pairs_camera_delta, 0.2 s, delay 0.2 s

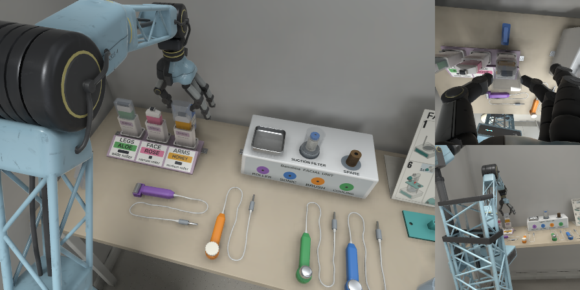R -117 -133 934, 2 66 75, 97 16 -18, 55, tips 0 -42 176, 30 94 176, 0 37 178, -30 95 176. Camera 831, -1 -66 -75

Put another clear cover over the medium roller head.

position x=-1 y=+22 z=+23 grip=-15 thumb thumb_x=+0 thumb_y=+10 thumb_z=-2 index index_x=+0 index_y=+0 index_z=+0 middle middle_x=+0 middle_y=-14 middle_z=-3 ring ring_x=+0 ring_y=+0 ring_z=+0
